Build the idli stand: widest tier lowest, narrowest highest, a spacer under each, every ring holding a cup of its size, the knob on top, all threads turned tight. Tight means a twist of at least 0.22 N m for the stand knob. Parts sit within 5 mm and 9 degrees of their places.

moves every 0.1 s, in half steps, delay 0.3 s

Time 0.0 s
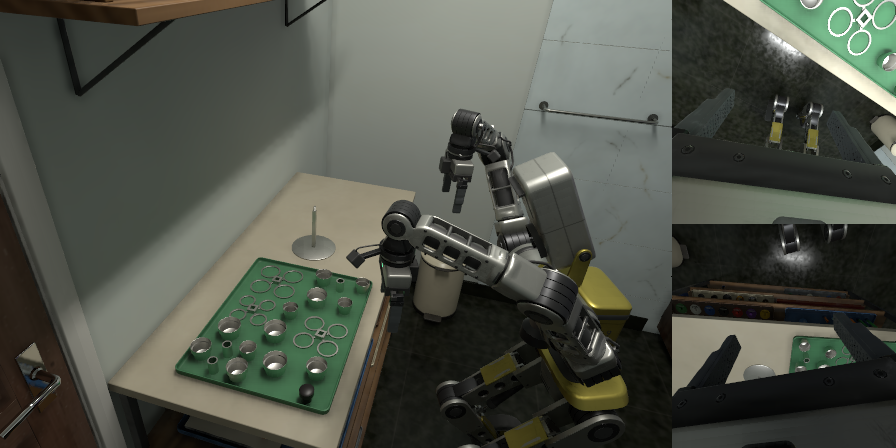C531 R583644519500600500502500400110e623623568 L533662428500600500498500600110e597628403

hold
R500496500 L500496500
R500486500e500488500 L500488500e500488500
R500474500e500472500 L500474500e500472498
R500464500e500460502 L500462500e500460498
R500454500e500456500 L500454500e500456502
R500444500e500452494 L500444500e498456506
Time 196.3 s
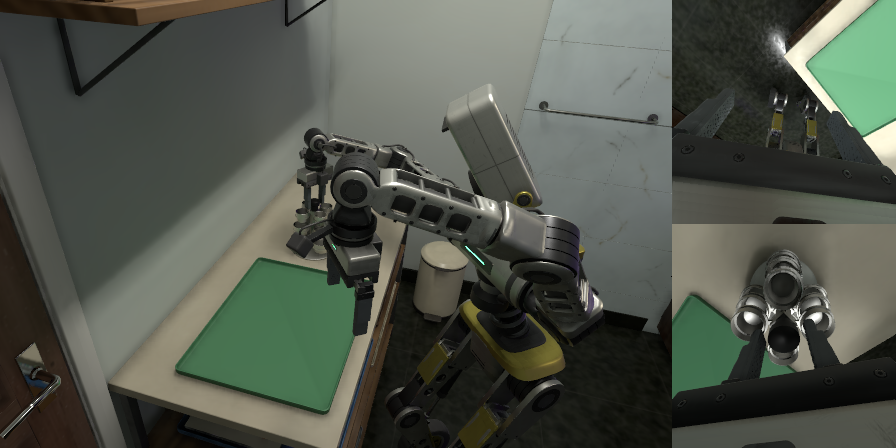C531 R489678568500600500559500581046e556645586 L507622385500600500468500595110e576589381

R500500500500392500500
R500500500500392500500
R500500500500392500500
R500500500500392500500e498508499 Le500500500
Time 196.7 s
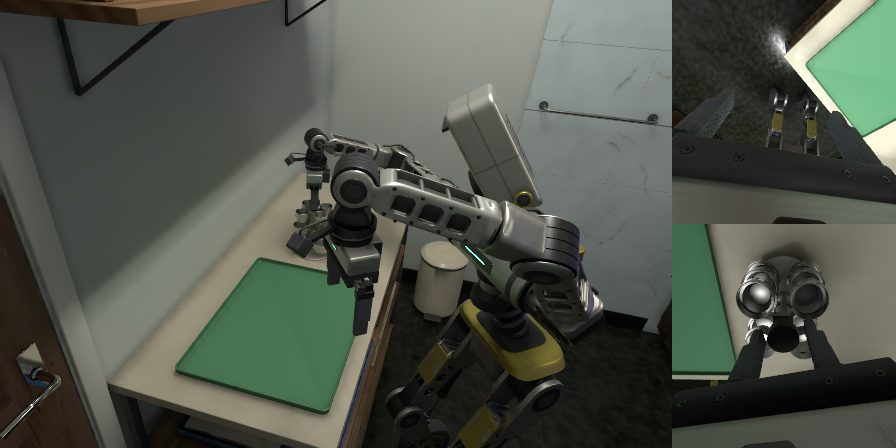C531 R489678568500600500484500599046e556644586 L508622385500600500468500595110e576589381

R500500500500392500500
R500498500498384501500
R500502500500386500500
R500502500500392500500
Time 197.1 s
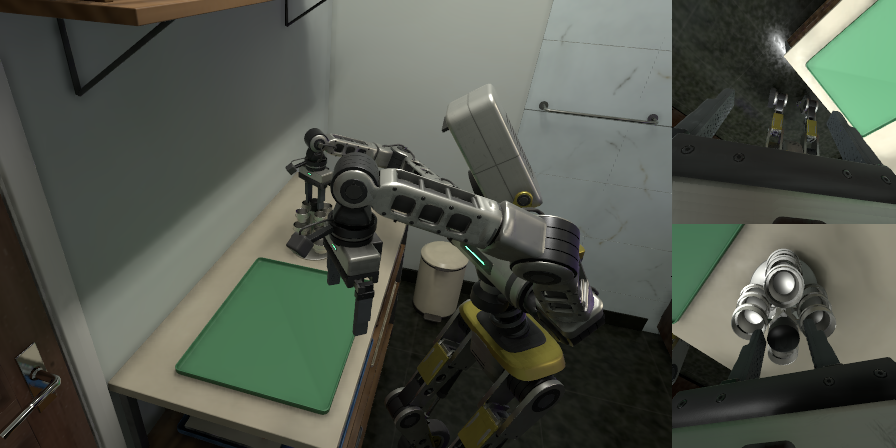C531 R489678568500600500420500561046e556645586 L508622385500600500468500595110e576589381

R500500500500392500500
R500500500500392500500
R500498500500392500500
R500500500500392500500
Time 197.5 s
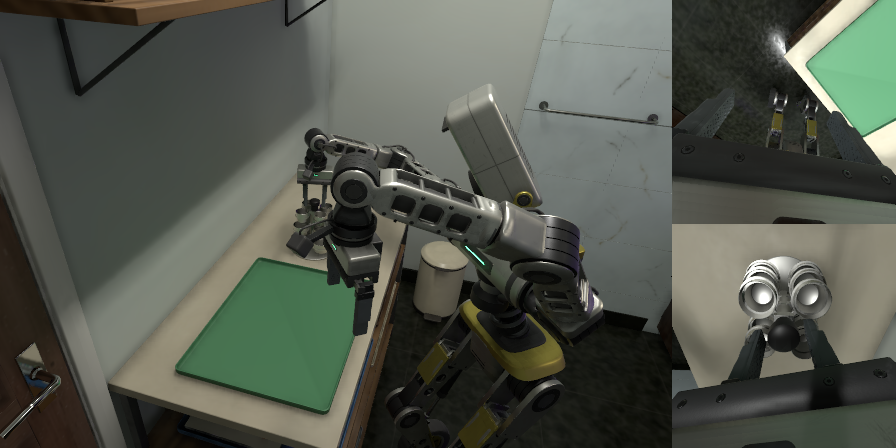C531 R489678568500600500402500482046e556645586 L507622385500600500468500595110e576589381

R500500500500396500500
R500500500500422500500
R500500500500452500500
R500500500500478500500
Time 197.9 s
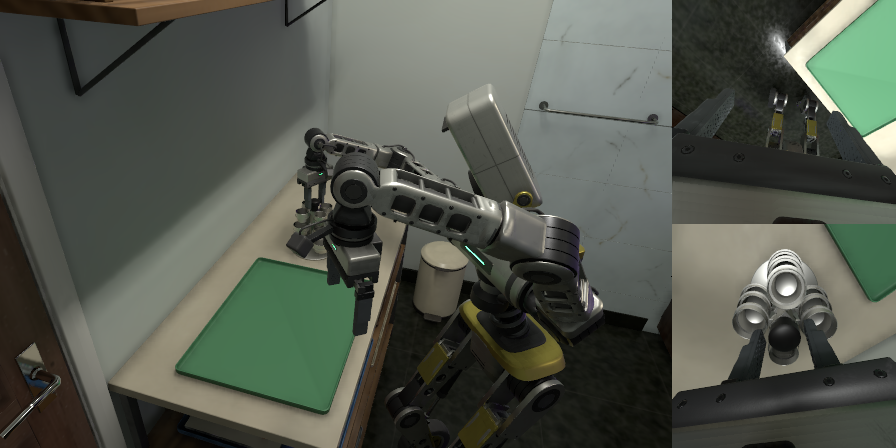C531 R489678568500600500444500417046e556645586 L507622385500600500468500595110e576589381

hold
hold
R500500500500500500477
hold
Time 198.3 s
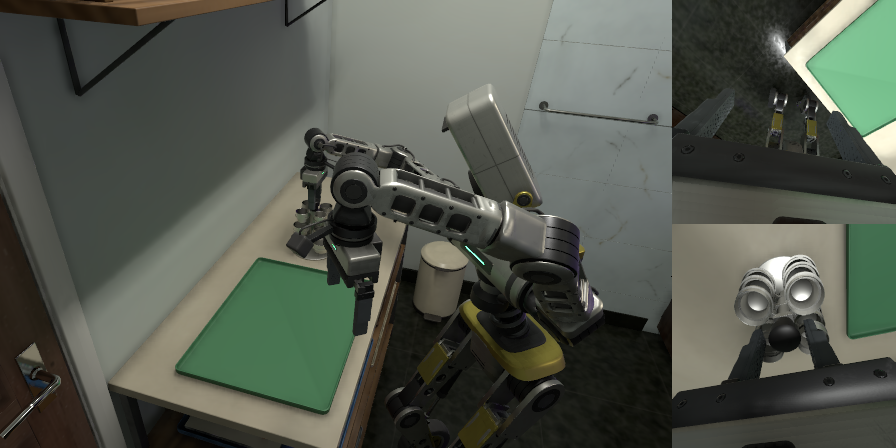C531 R489678568500600500472500404046e556645586 L507622385500600500468500595110e576589381

hold
hold
hold
hold
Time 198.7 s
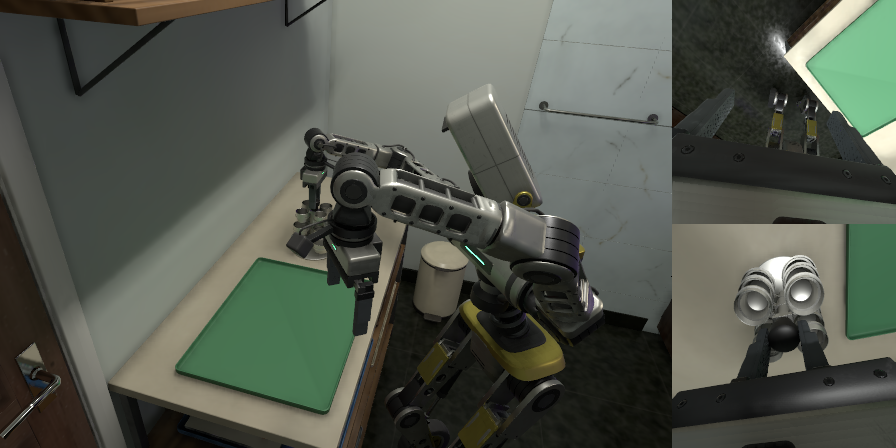C531 R489678568500600500473500404032e556645586 L507622385500600500468500595110e576589381

R500502500500516500500
R500502500500536500500
R500502500500566500500
R500504500500592500500
R500504500500606500500
R500504500500608500500
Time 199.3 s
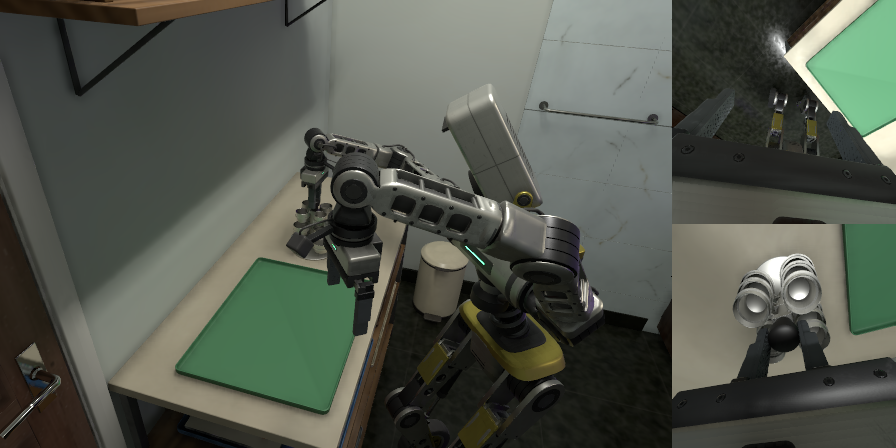C531 R489678568500600500456500410032e556645586 L508622385500600500468500595110e576589381

R500504500500608500500
R500504500500608500500
R500504500500608500500
R500504500500608500500e498506499
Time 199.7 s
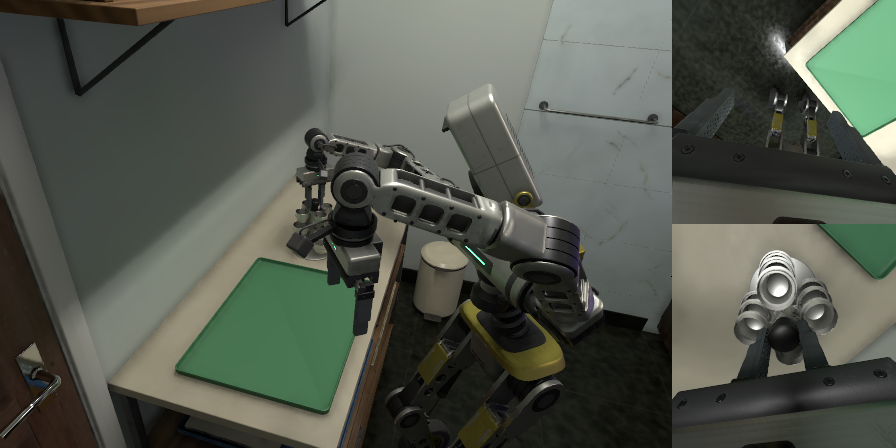C531 R489678568500600500406500466032e556645586 L508622385500600500468500595110e576589381

R500504500499608498500 Le500500500
R500504500500608500500e500502500
R500504500500608500500
R498504501500608500500
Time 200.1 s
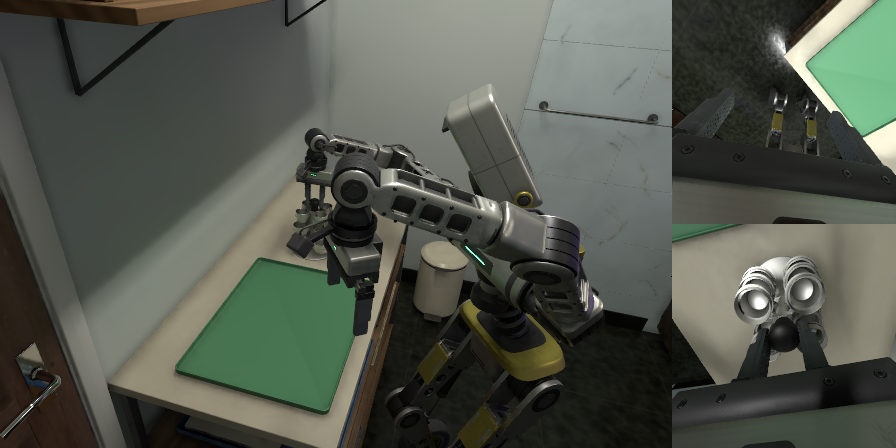C531 R489678568500600500410500543032e556645586 L508622385500600500468500595110e576590381

R498504501500608500500
R498504501500608500500
R498504501500608500500
R498504501498608501500
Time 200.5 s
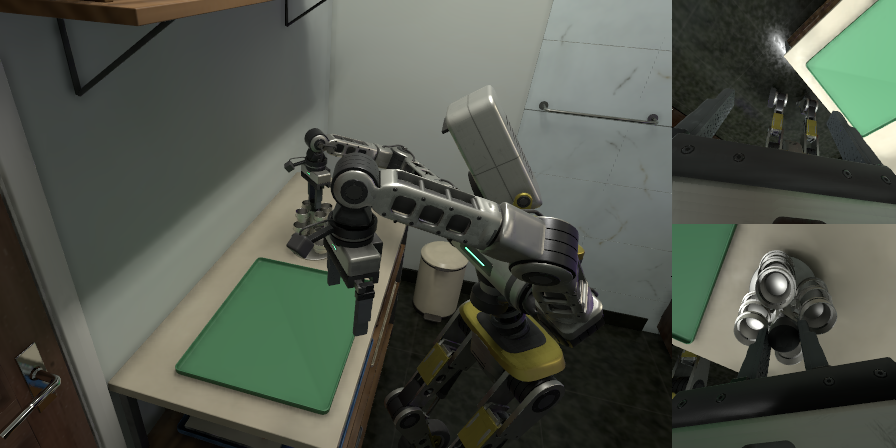C531 R489678568500600500467499594032e556645586 L508622385500600500468500595110e576590381

R498504501498608501500
R498504501500608500500
R498504501500608500500
R498504501500610500500
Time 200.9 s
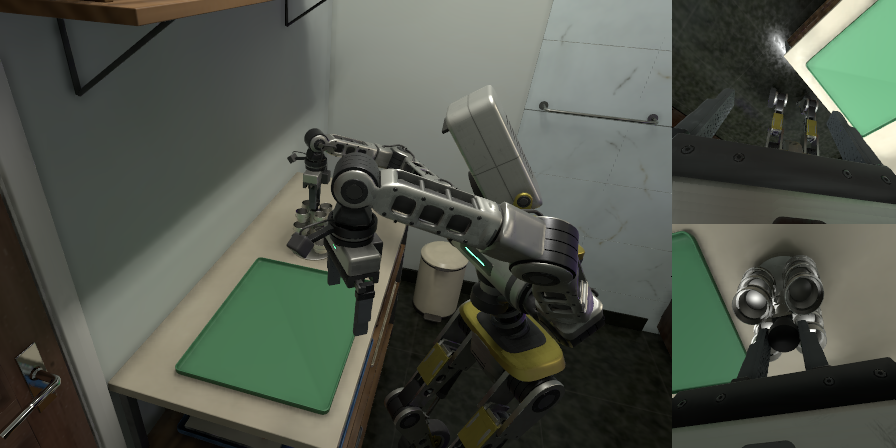C531 R489678568500600500544500590032e556645586 L508622385500600500468500595110e576590381

R499504502500610500500
R499504502500608500500
R499504502500608500500
R499504502500608500500e502500501
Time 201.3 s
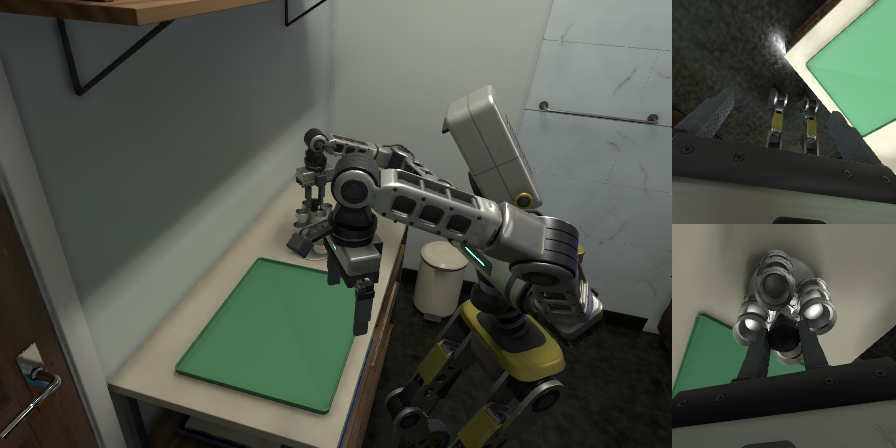C531 R489678568500600500595499531032e556644586 L508622385500600500468500595110e576590381

R501504502500608500500e500508500 Le500498500
R501504502500604500500
R501504502500588500500
R501504502500556500500
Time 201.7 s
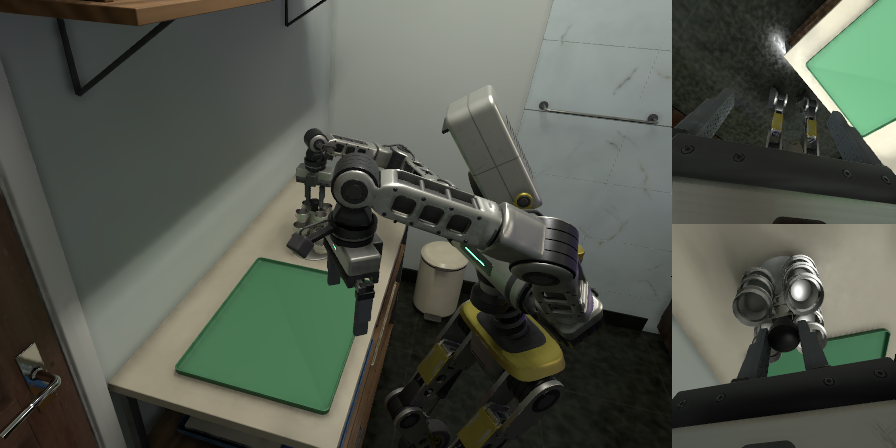C531 R489678568500600500589500455032e556645586 L508622385500600500468500595110e576590381

R501504502500526500500
hold
hold
R501504502500500500514
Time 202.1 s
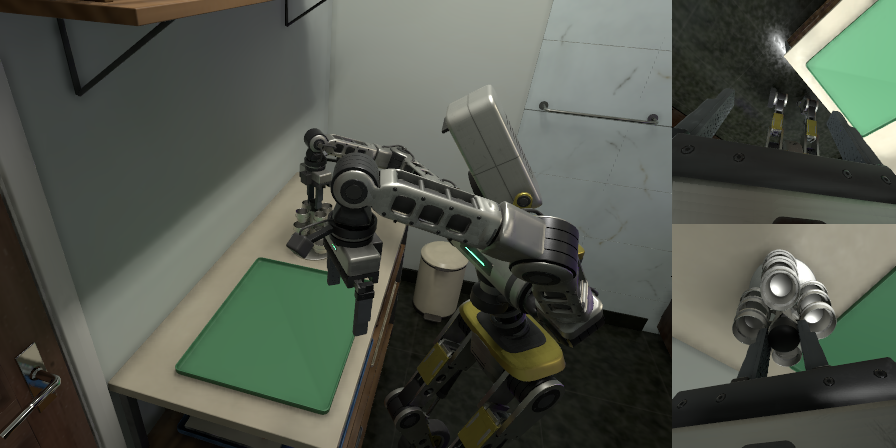C531 R489678568500600500555500417032e556645586 L508622385500600500468500595110e576590381

hold
hold
hold
R499498498500496500500
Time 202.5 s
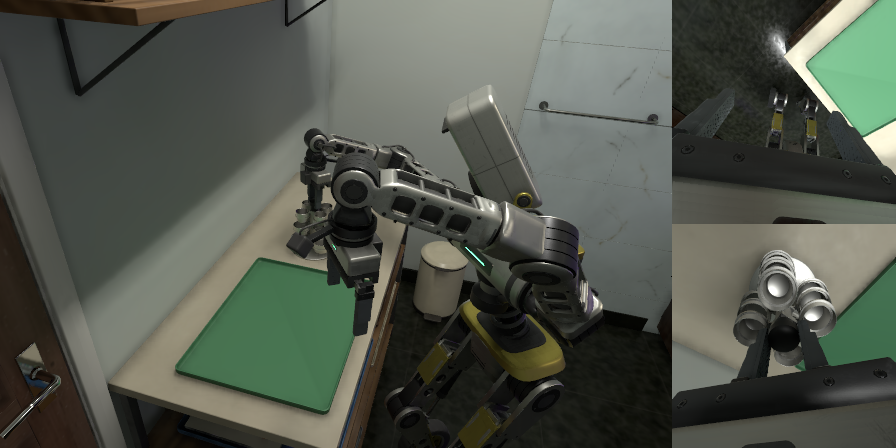C531 R489678568500600500553500415047e556645586 L508622385500600500468500595110e576590381

R499498498500484500500
R500498500500466500500
R500498500500434500500
R500498500500408500500
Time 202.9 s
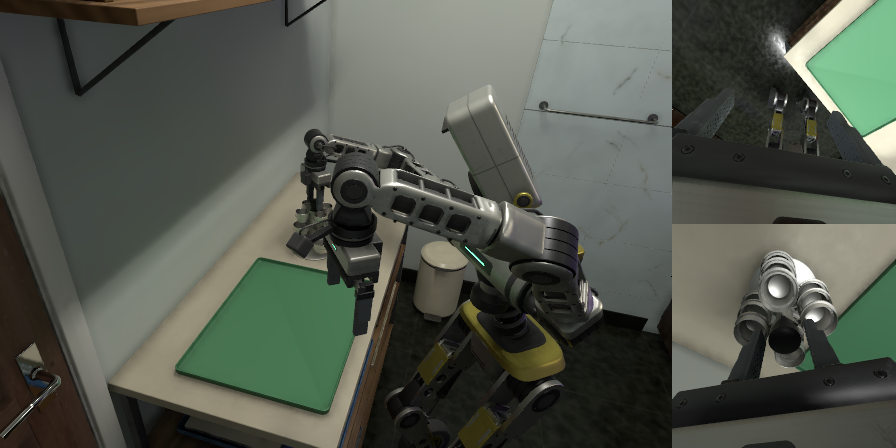C531 R489678568500600500555500417046e556645586 L508622385500600500468500595110e576590381

R498500501501396502500
R500500500500392500500
R500500500500392500500
R500500500500392500500
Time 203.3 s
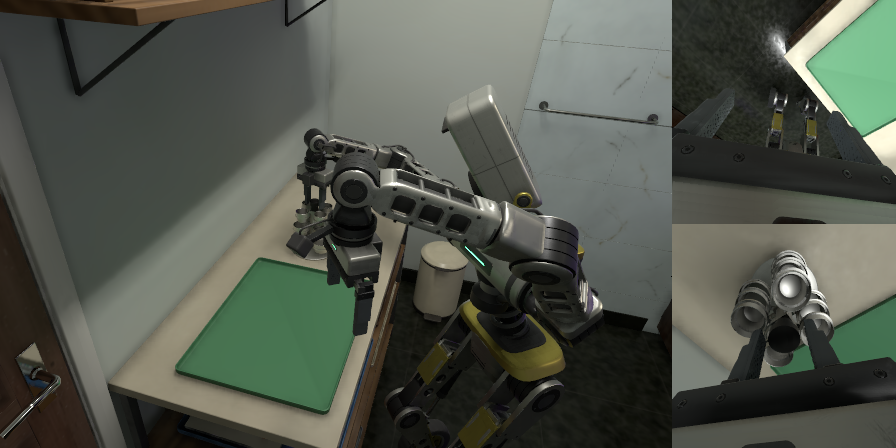C531 R489678568500600500590500456046e556645586 L507622385500600500468500595110e576590381

R500500500500394500500
R500500500500394500500
R500500500500392500500
R500500500500392500500
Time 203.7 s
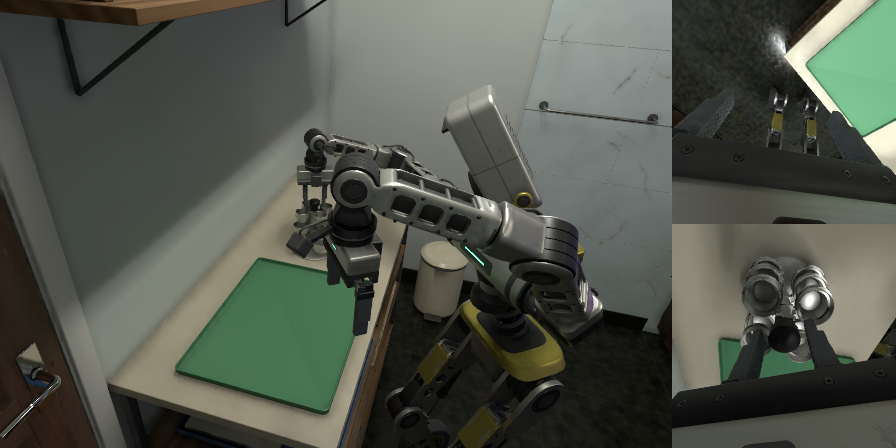C531 R489678568500600500594500533046e556645586 L507622385500600500468500595110e576590381

R500500500500392500500
R500500500500392500500
R500500500498392501500
R500500500498394501500
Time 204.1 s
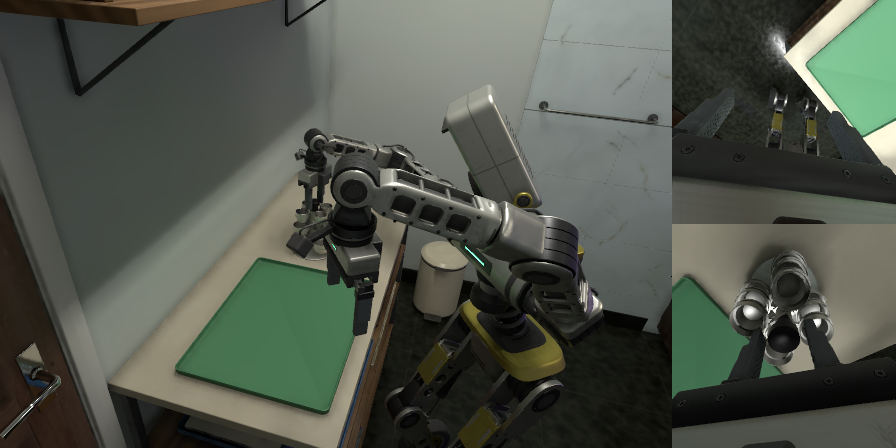C531 R489678568500600500543500590046e556645586 L508622385500600500468500595110e576590381

R500500500500394500500
R500500500501392502500
R500500500500392500500e498506501 Le500498500
R500500500500392500500
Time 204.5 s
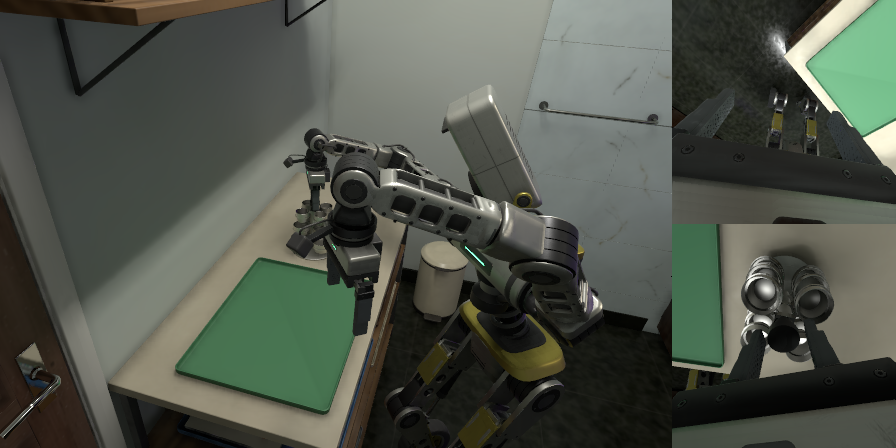C531 R489678568500600500467500594046e556644586 L508622385500600500468500595110e576590381

R498498501500388500500
R500502500500390500500
R500500500500392500500
R500500500500392500500
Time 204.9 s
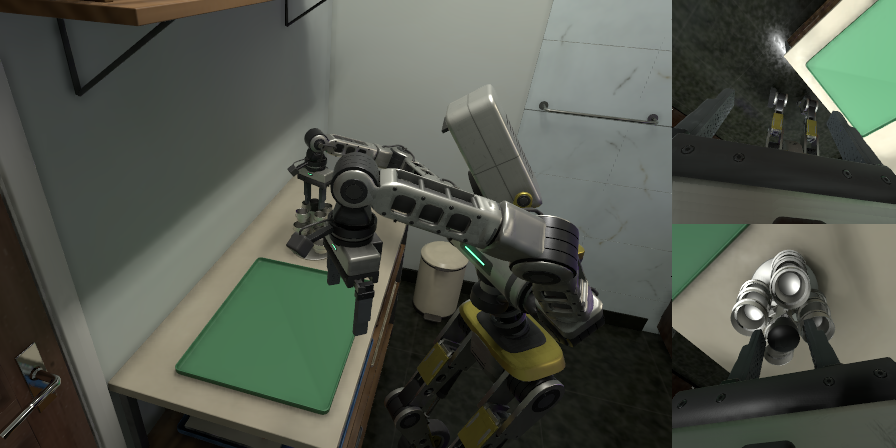C531 R489678568500600500410500543046e556645586 L507622385500600500468500595110e576589381

R500500500500392500500
R500500500500394500500
R500500500500394500500
R500500500500398500500
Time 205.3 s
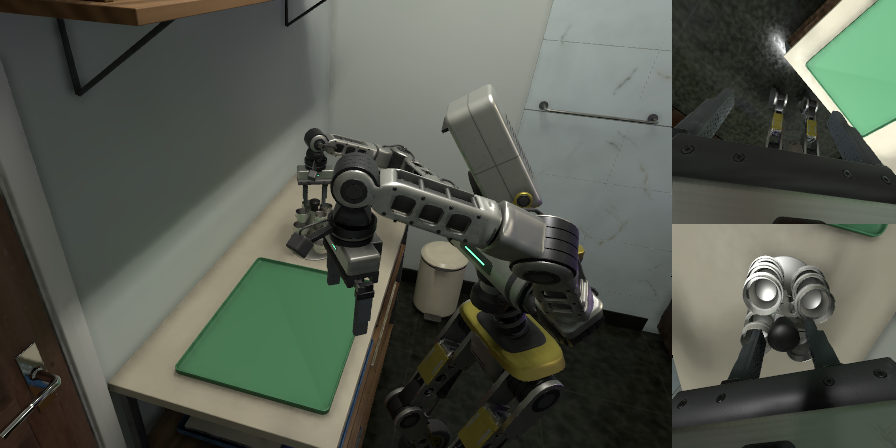C531 R489678568500600500406500466046e556645586 L508622385500600500468500595110e576589381

R500500500500422500500
R500500500500452500500
R500500500500478500500
hold
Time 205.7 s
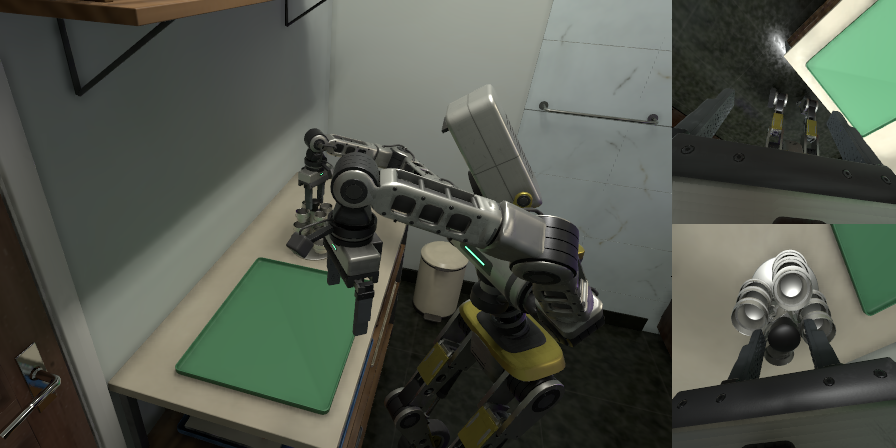C531 R489678568500600500455500411046e556645586 L507622385500600500468500595110e576589381

hold
R500500500500500500477
hold
hold
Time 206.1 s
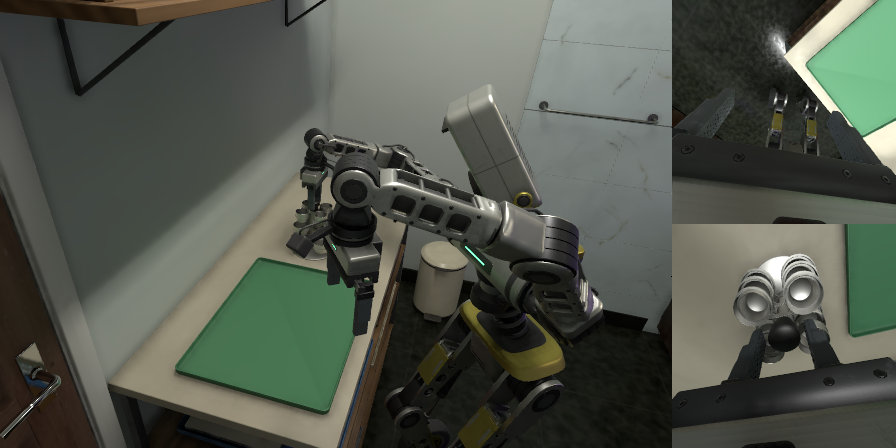C531 R489678568500600500468500405046e556645586 L508622385500600500468500595110e576589381

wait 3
R500508500
R500512500500502500500
R500514500500516500500
R500514500500534500500
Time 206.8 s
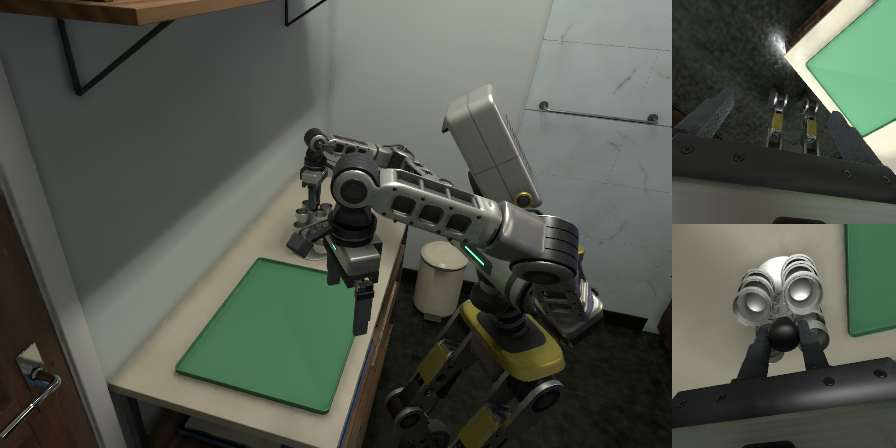C531 R489678568500600500469500405033e556645586 L507622385500600500468500595110e576589381

R500514500500564500500
R500514500500590500500
R500514500500604500500
R500514500499606498500
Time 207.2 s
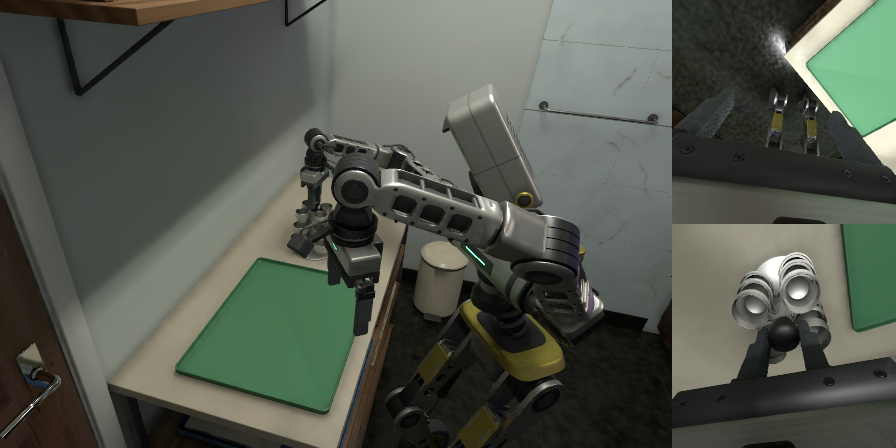C531 R489678568500600500453500412033e556645586 L508622385500600500468500595110e576589381

R500514500499606498500
R500514500500606500500
R500514500500606500500
R500514500500606500500
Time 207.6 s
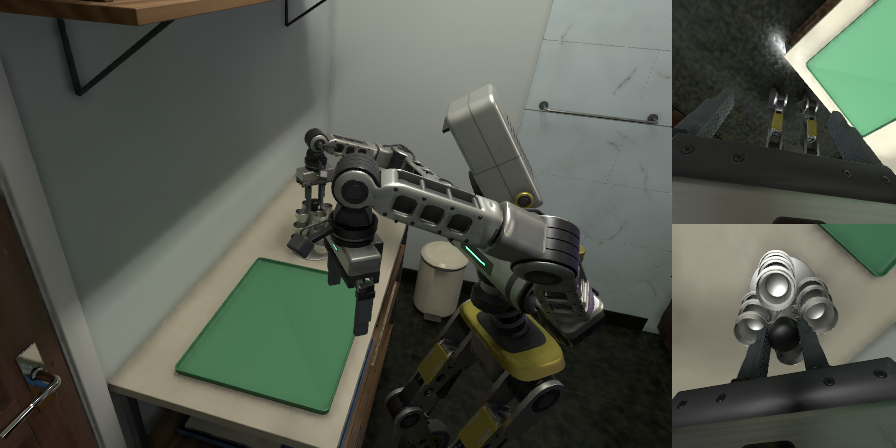C531 R489678568500600500406500467033e556644586 L508622385500600500468500595110e576589381

R500514500500606500500
R500514500500606500500
R498514501500606500500
R498514501498606501500
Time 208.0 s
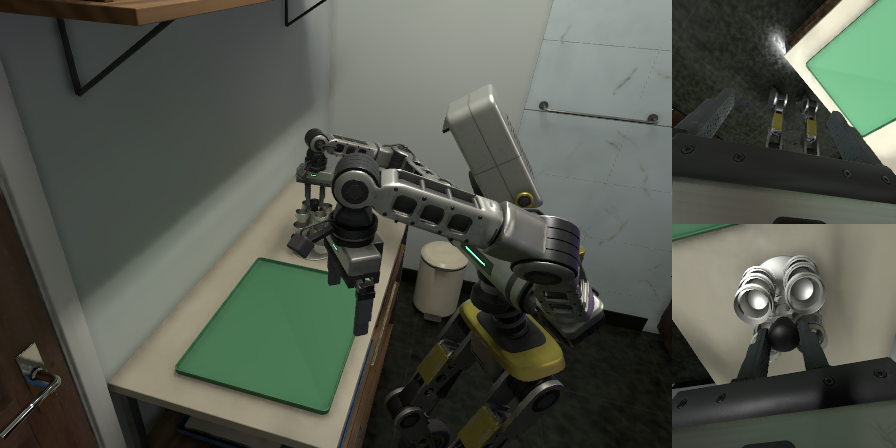C531 R489678568500600500409500542033e556644586 L508622385500600500468500595110e576589381

R498514501500606500500
R498514501500606500500
R498514501500606500500
R498514501500606500500
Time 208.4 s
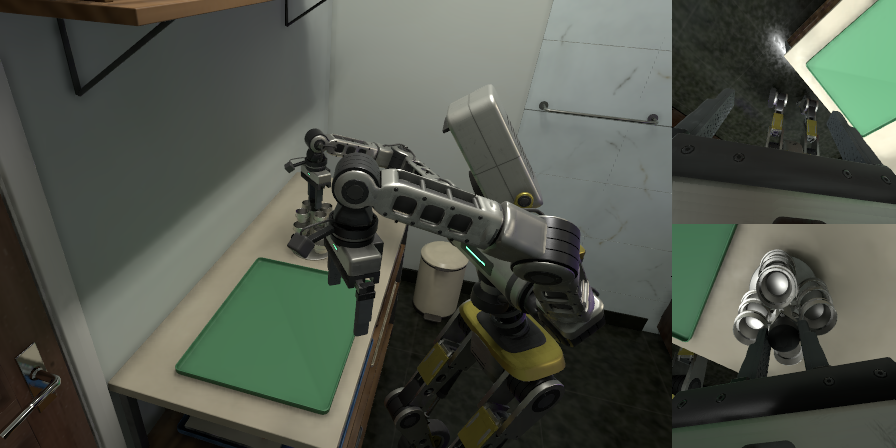C531 R489678568500600500464500593033e556644586 L508622385500600500468500595110e576589381

R498514501500606500500e501506502
R498514501500606500500e501506502
R498514501500606500500e503504503
R499514502498606501500e503500503
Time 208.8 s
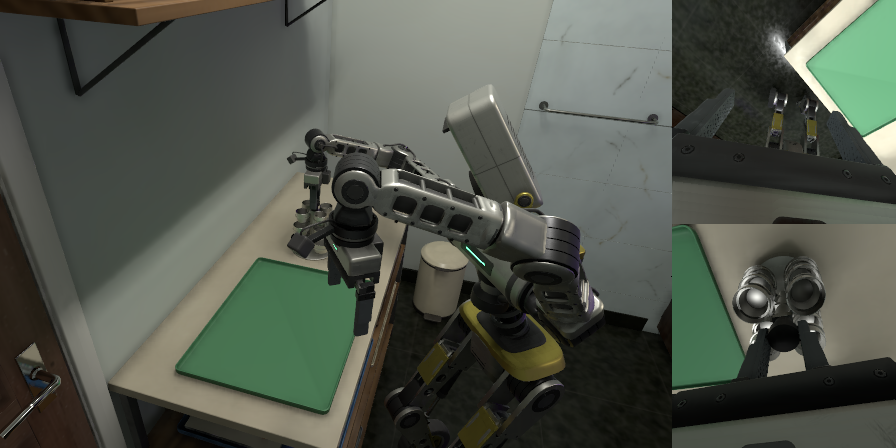C531 R489678568500600501539500592033e556644586 L508622385500600500468500595110e576590382

R499514502498606501500e503500503
R499514502500608500500e503500503
R499514502500608500500e503500503
R499514502500602500500e505500503
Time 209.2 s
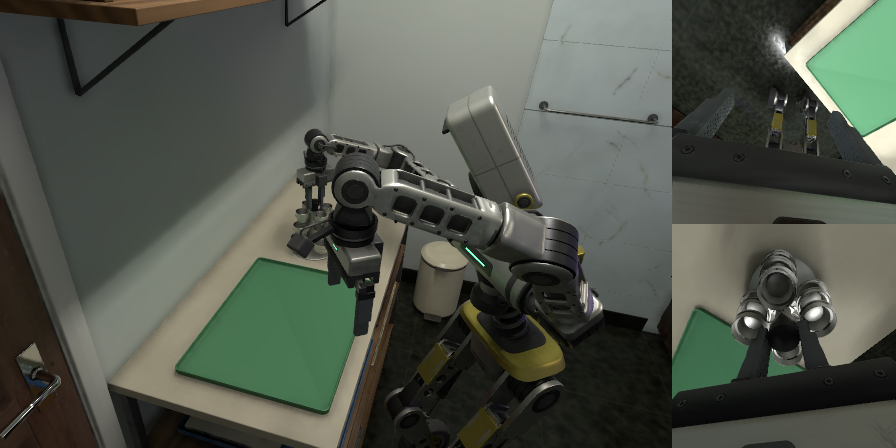C531 R489678568500600500592500539033e556645586 L508622385500600500468500595110e576590382

R499514502500580500500e505502503
R501514502500554500500e505502503
R501514502499530498500e503502503
R501512502499514498500e503500503
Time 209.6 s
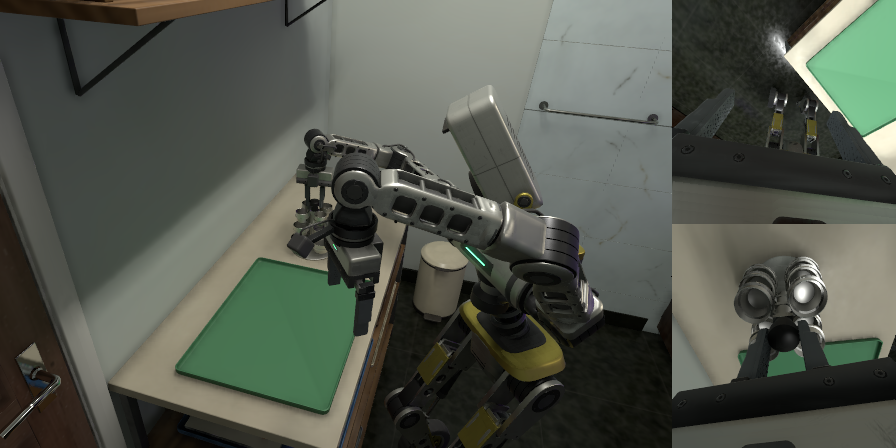C531 R489678568500600500595500468033e556644586 L508622385500600500468500595110e576590382

Re503500503
R501512502
hold
R501512502499506498500
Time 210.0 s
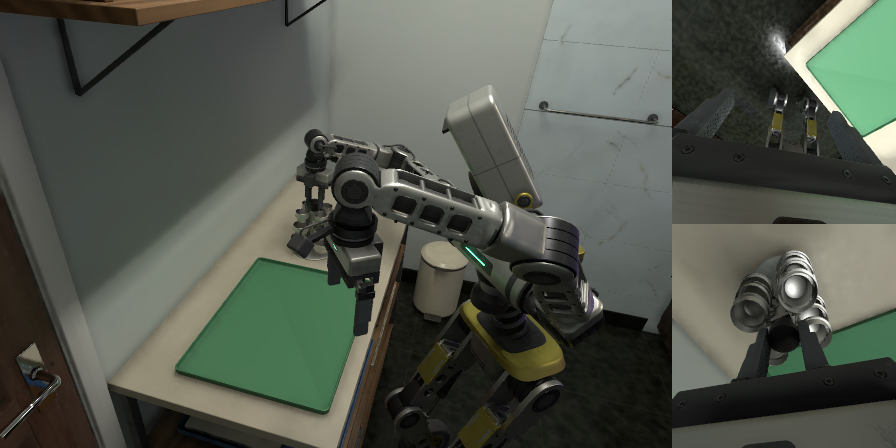C531 R489679568500600500588500453032e556644586 L508622385500600500468500595110e576589381

R501512502499518498500
R501512502500532500500
R501512502500536500500
R501512502499536498500
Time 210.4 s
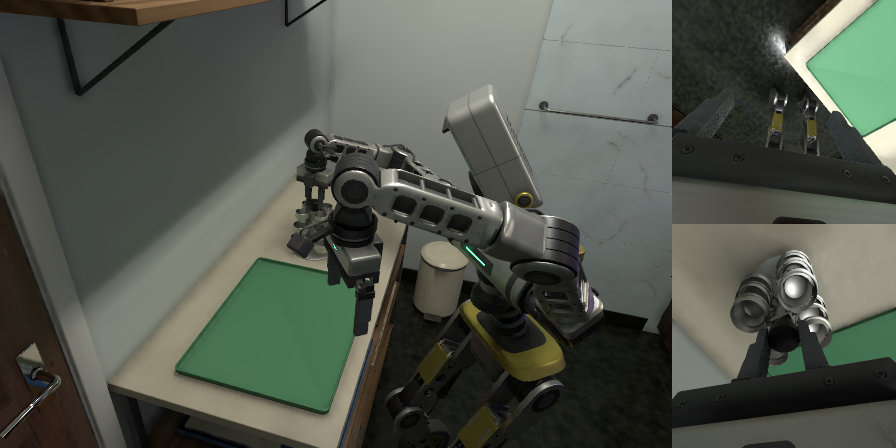C531 R489679568500600500587500451032e556644586 L508622385500600500468500595110e576589381

R501510502499538498500
R501510502499538498500
R501510502501528498500
hold
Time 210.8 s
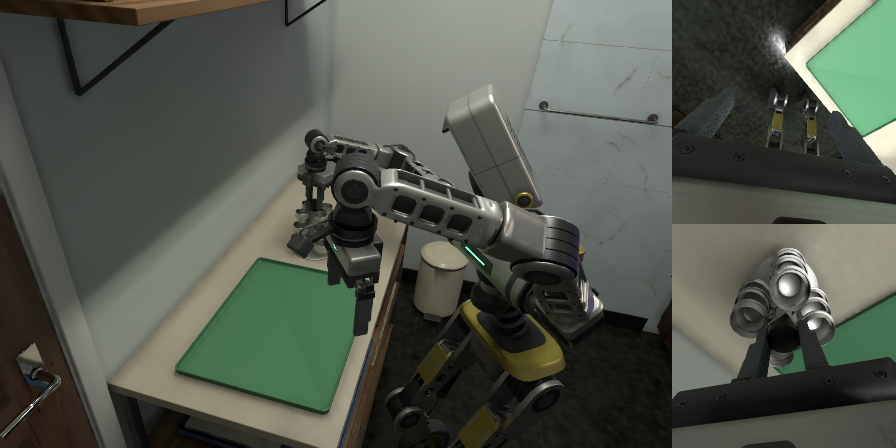C531 R489679568499600500574500433032e556644586 L508622385500600500468500595110e576589381

hold
R501504502500506500500
R501498502500506500530
R501496502
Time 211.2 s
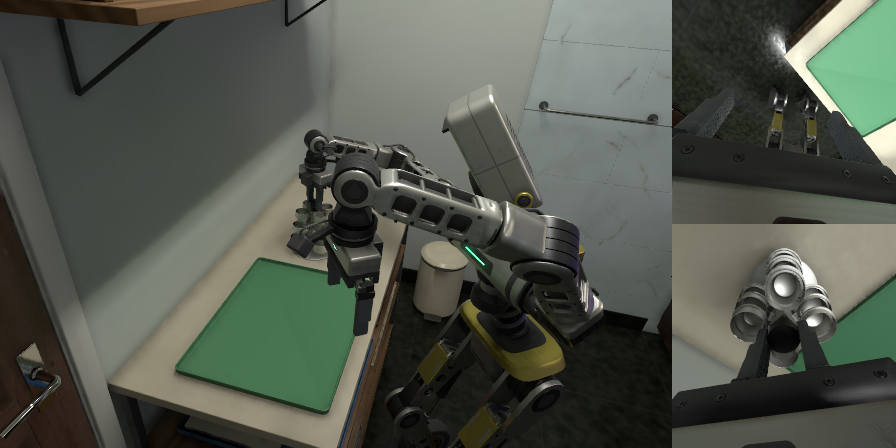C531 R489679568500600500565500424032e556644586 L508622385500600500468500595110e576589381

hold
hold
hold
hold
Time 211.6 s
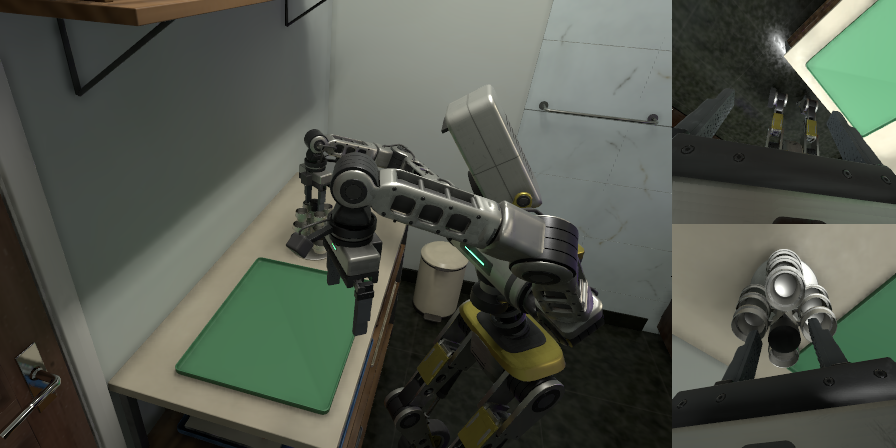C531 R489678568500600500563500423062e556644586 L508622385500600500468500595110e576589381

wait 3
Re500494500
hold
Re502488501 Le501500498
hold
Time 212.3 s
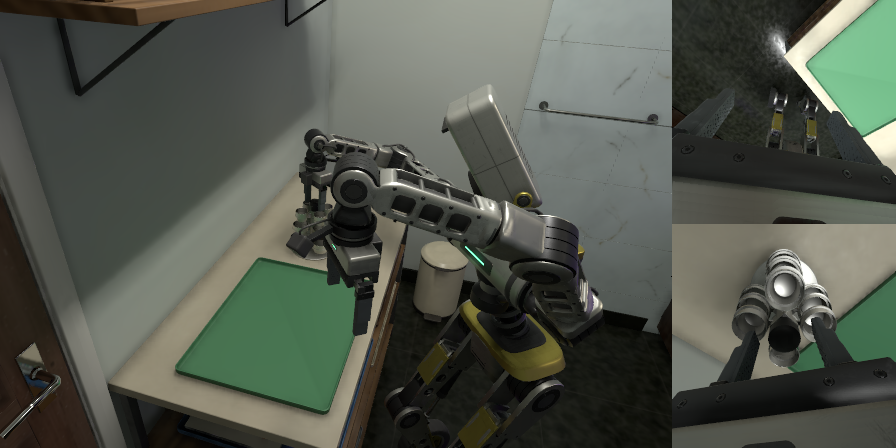C531 R489678568500600500563500422062e556644586 L507622385500600500468500595110e576589381

hold
Re502488501 Le500502500
hold
Re504484499 Le500502500
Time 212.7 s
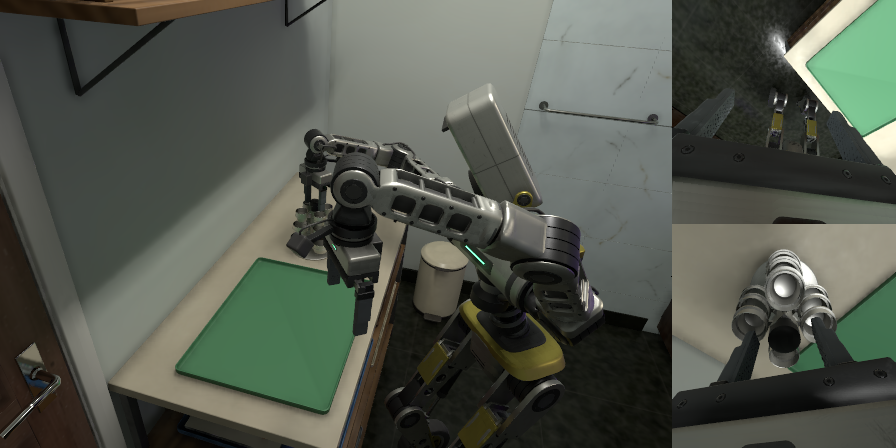C531 R489678568500600500563500422062e557642586 L508622385500600500468500595110e576589381

hold
R500500500e504486499
Re506480498
Re506474498
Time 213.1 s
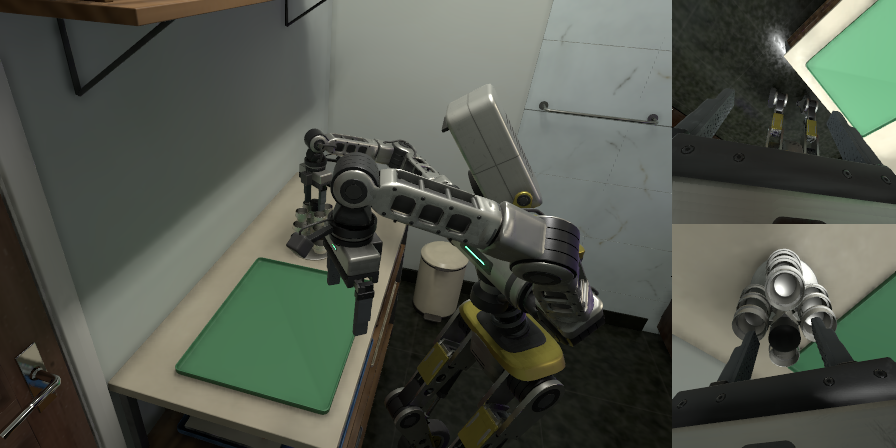C531 R489679568500600500563500422062e557640586 L508622385500600500468500595110e576589381

Re506476498
Re508470498
Re507462496
Re509456493
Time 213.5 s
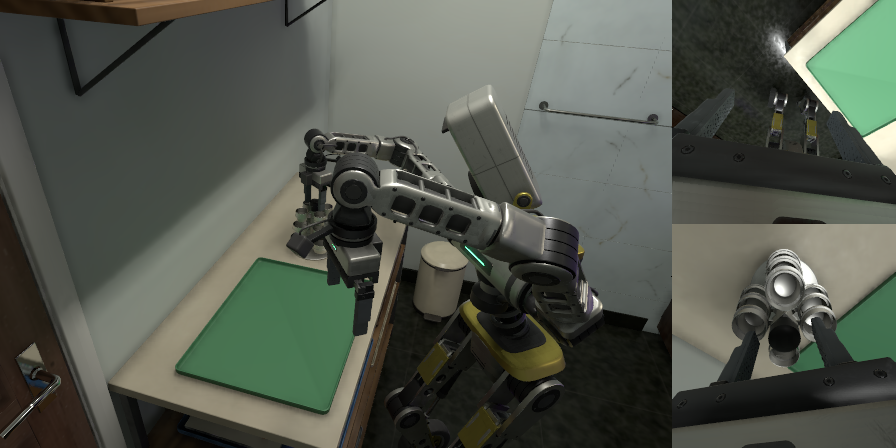C531 R489678568500600500563500422062e558635586 L507622385500600500468500595110e576590381

Re506452490
Re505446486
Re501442481
Re502442479
